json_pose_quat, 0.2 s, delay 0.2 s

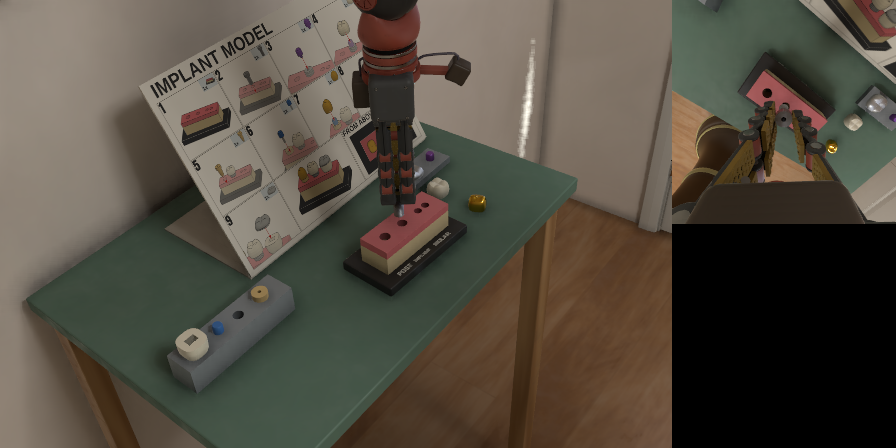R 702 10 125, -1 0 -100, 62 -78 0, 20. Camera 170 646 747, 55 -54 -64, -74 -66 -9
{"arm": {"position": [0.702, 0.010, 0.125], "rotation": [0.000, 0.944, 0.331, -0.003], "gripper": 0.020}}

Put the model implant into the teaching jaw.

{"arm": {"position": [0.702, 0.008, 0.118], "rotation": [0.001, 0.941, 0.338, -0.003], "gripper": 0.016}}
